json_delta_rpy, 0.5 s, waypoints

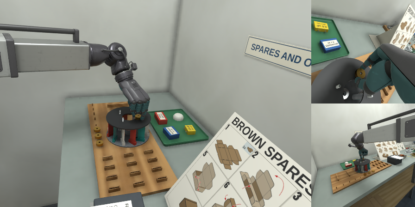R 750 -17 961, 1 1 -100, 38 -93 -1, 4, tips 15 30 122, 16 65 123, 7 32 72, -8 29 66, -17 31 57. Base. Camera 439 -605 1335, 49 76 -43, 86 -50 9

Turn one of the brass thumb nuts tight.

{"arm": {"position": {"x": 1.1, "y": 0.7, "z": 0.5}, "rotation": {"roll": -0.3, "pitch": 0.4, "yaw": -51.5}, "grip": 0.00, "thumb": {"thumb_x": 2.2, "thumb_y": 6.6, "thumb_z": -2.0}, "index": {"index_x": 0.5, "index_y": -5.9, "index_z": -1.5}, "middle": {"middle_x": 0.0, "middle_y": -0.2, "middle_z": -1.1}, "ring": {"ring_x": -0.1, "ring_y": 0.0, "ring_z": -2.0}, "little": {"little_x": 0.4, "little_y": 0.0, "little_z": 0.2}}, "base": {"forward": 0.4, "left": 0.0, "turn_left": 0.0}}
